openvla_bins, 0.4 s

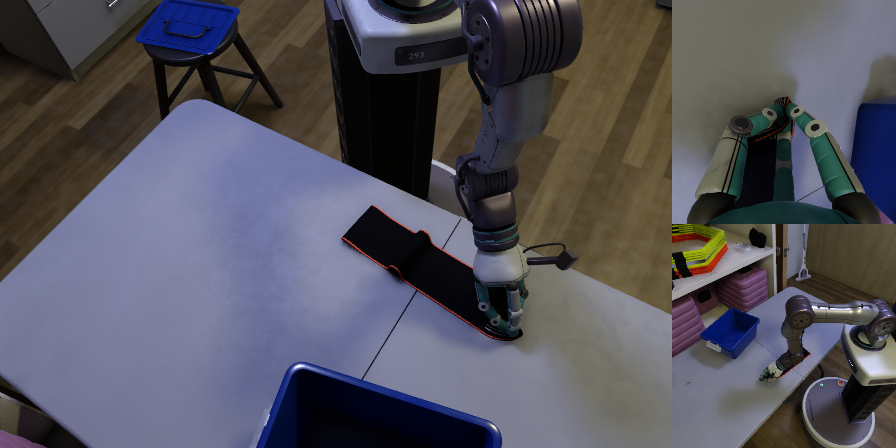R 250 144 812, 23 93 30, -77 36 -53, 0, tips 0 -8 124, 5 3 127, -5 3 124. Camera 799, -8 -52 -85

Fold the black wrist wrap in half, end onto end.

125 121 126 128 128 129 45 128 132 125 124 125 124 132 126 124
